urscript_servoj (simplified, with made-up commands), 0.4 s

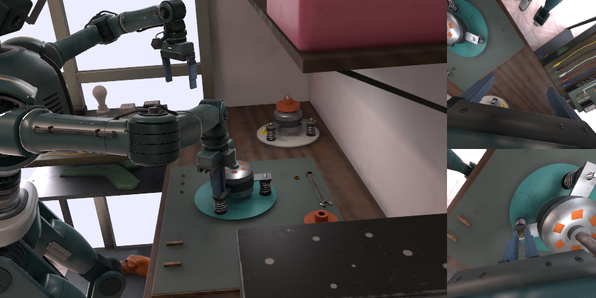R joints 90 35 -103 94 -92 77 -75, 481 -148 891, 1 -1 -100, 71 71 0, 13. L joints 103 43 -86 95 -80 102 -100, 474 204 1082, 0 0 -100, -45 89 0, 110. Torso joints 398. Base. Camera 258 -1051 1455, 23 87 -44, 96 -29 -6
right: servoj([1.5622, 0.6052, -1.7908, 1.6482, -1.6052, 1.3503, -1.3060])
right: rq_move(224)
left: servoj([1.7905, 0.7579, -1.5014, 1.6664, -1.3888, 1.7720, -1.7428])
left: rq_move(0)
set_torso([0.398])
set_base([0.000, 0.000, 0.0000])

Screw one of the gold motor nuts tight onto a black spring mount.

right: servoj([1.5620, 0.6089, -1.7901, 1.6470, -1.6033, 1.3449, -0.4197])
right: rq_move(237)
set_base([0.000, 0.000, -0.0005])
